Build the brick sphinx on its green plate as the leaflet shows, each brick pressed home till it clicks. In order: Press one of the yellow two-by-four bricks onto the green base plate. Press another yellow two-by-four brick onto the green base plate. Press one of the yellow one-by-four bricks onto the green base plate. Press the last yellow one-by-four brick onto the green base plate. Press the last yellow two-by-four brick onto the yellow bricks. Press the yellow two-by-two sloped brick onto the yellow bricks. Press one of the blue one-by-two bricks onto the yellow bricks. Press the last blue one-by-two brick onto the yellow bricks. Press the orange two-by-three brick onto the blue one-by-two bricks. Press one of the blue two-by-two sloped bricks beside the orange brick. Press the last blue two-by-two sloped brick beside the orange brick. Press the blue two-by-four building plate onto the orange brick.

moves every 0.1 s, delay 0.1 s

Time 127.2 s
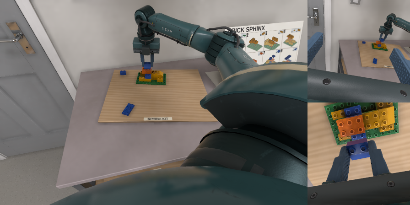C546 R492600402501599511600500495031e551552351 L410518242509508599600504491110e397588181 E456547

R500509500
R500504500
R500502500500501500500
R500501500
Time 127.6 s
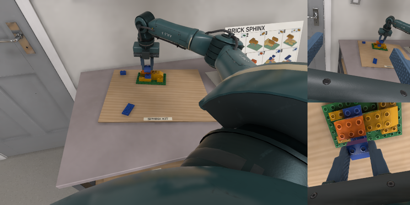C546 R492604402501599511600500495031e551553350 L410518242509508599600504491110e397588181 E456547

hold
hold
R500503499499499500500
R500507499
R500510499
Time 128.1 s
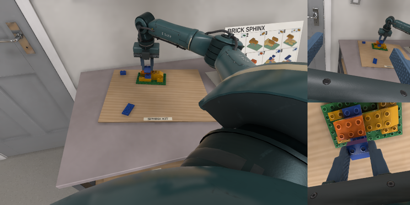C546 R492604402501599510600500495031e551554350 L410518242509508599600504491110e397588181 E456547

R500511500
R500509501500500501500
R500508502
R502507501
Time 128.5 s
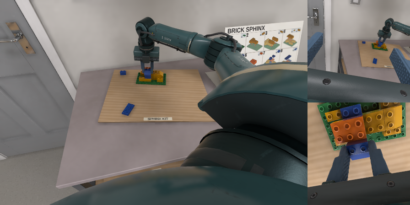C546 R492609402500600510600500495031e551555350 L410518242509508599600504491110e397588181 E456547

R502506500
R499503501
R496501501
R498502500
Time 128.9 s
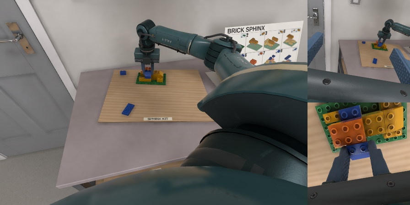C546 R492610403500600510600500495031e551556350 L410518242509508599600504491110e397588181 E456547

R502503500
R503506500499500500500
R502508500
R501507500
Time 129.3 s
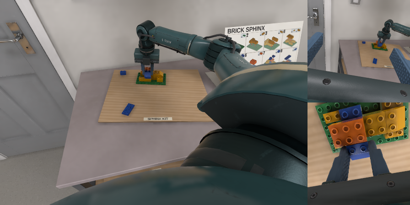C546 R492611403500600509600501495031e551556350 L410518242509508599600504491110e397588181 E456547

R501506500500500499500
R501503500
R501501500
hold
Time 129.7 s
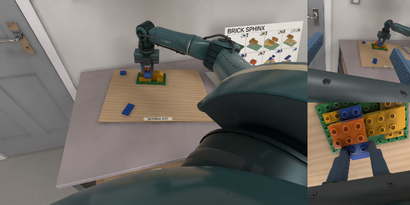C546 R492611403501600510600500495031e550556350 L410518242509508599600504491110e397588181 E456547

hold
R500500500500500500513
hold
R500500500
hold
